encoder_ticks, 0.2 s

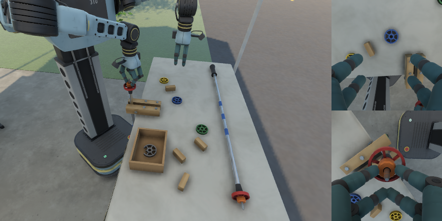R joints 105 8 -110 110 -82 68 96, 330 40 928, 0 0 -100, -100 -4 0, 19, tips 18 -17 130, 19 18 130, -19 5 126, -19 -5 125. L joints 122 58 -121 112 -76 81 -10, 443 250 1009, 0 0 -100, 52 -85 0, 67, tips 19 41 131, 19 -42 131, -19 -41 131, -19 41 131. Torso joints 707. Base. Camera 881 -393 1399, -45 57 -69, 75 66 6
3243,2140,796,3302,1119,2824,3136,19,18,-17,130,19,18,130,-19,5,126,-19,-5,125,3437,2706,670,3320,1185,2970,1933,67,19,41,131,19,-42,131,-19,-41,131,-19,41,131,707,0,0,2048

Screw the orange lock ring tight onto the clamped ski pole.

3256,2138,785,3296,1132,2813,3290,4,19,9,117,18,-20,105,-19,-18,110,-19,18,110,3437,2706,670,3320,1185,2970,1934,67,19,41,131,19,-42,131,-19,-41,131,-19,41,131,707,0,0,2048
